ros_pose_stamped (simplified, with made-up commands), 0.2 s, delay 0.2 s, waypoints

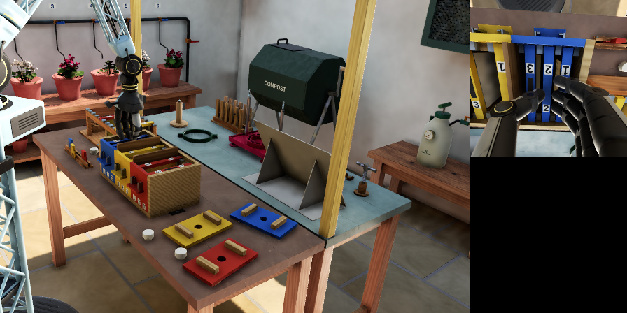R 567 -203 176, 0 0 -100, 60 80 0, 12, tips 0 -19 176, 30 17 178, 0 17 178, -30 17 178. Base. Camera -967 -970 832, 90 20 -40, 25 -97 7
pose: {position: {x: 0.5666, y: -0.2029, z: 0.1764}, orientation: {x: 0.319, y: 0.948, z: 0.000, w: 0.001}}
gripper: {position: 0.0123}
thumb: {thumb_x: 0.0000, thumb_y: -0.0189, thumb_z: 0.1761}
index: {index_x: 0.0303, index_y: 0.0172, index_z: 0.1782}
middle: {middle_x: 0.0000, middle_y: 0.0167, middle_z: 0.1783}
ring: {ring_x: -0.0303, ring_y: 0.0175, ring_z: 0.1783}
base: {forward: 0.0000, left: 0.0000, turn_left: 0.000}

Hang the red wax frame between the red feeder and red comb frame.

pose: {position: {x: 0.6022, y: -0.1770, z: 0.2167}, orientation: {x: 0.320, y: 0.947, z: 0.000, w: 0.003}}
gripper: {position: 0.0127}
thumb: {thumb_x: 0.0000, thumb_y: -0.0185, thumb_z: 0.1759}
index: {index_x: 0.0303, index_y: 0.0168, index_z: 0.1777}
middle: {middle_x: 0.0000, middle_y: 0.0166, middle_z: 0.1784}
ring: {ring_x: -0.0303, ring_y: 0.0166, ring_z: 0.1782}
base: {forward: 0.0002, left: 0.0000, turn_left: 0.001}
